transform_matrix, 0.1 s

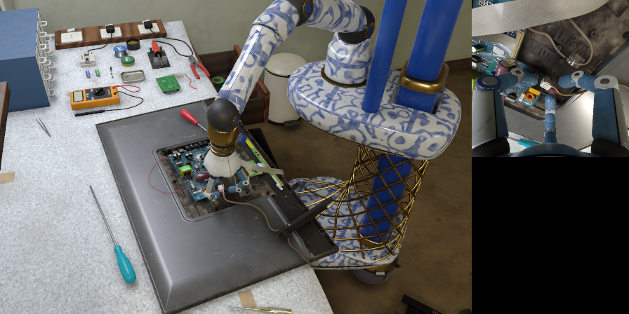R 201 565 797, 5 -4 -100, -82 56 -6, 35, tips 0 -30 133, 20 11 133, -20 11 133. Camera -225 1312 1634, 35 -68 -64, -88 -47 1
matrix: -0.565 -0.824 0.046 0.201 -0.825 0.563 -0.044 0.565 0.010 -0.063 -0.998 0.797; gripper: 0.035; thumb: 0.000 -0.030 0.133; index: 0.020 0.011 0.133; middle: -0.020 0.011 0.133

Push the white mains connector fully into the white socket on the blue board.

matrix: -0.565 -0.824 0.046 0.201 -0.825 0.563 -0.043 0.565 0.010 -0.062 -0.998 0.796; thumb: 0.000 -0.029 0.133; index: 0.021 0.011 0.133
